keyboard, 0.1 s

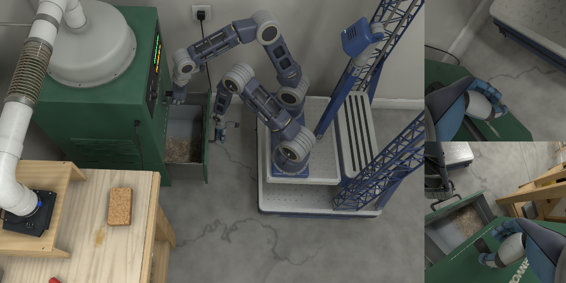R -150 1251 832, -24 83 50, -4 50 -86, 41, tips 12 12 104, 18 66 105, 3 66 106, -10 67 102. L 41 1644 802, -1 77 -64, -6 -64 -77, 14, tips 13 -26 105, 17 -53 105, 3 -52 105, -10 -53 102. Camera 1818, -1 90 44, 100 1 0

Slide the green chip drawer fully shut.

L> a23 f2 w1 i1 j3 x1
